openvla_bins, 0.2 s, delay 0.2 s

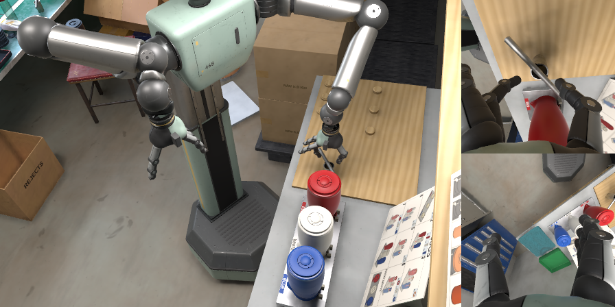R -145 14 1234, 11 63 77, 78 -54 32, 126, tips 0 -75 145, 23 74 147, 0 74 147, -23 74 147. L 366 14 1743, 12 63 76, 88 29 -38, 57, tips 0 38 145, 23 -102 129, 0 -37 146, -23 -102 129. Base. Camera 2300, -12 -63 -76

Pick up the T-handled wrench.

128 128 128 128 128 128 255 128 128 128 128 128 128 128 128 128 128 128 128 130 135 136 128 128 128 117 128 128 128 128 128 128 128 128 128 128 128 128 128 128 128
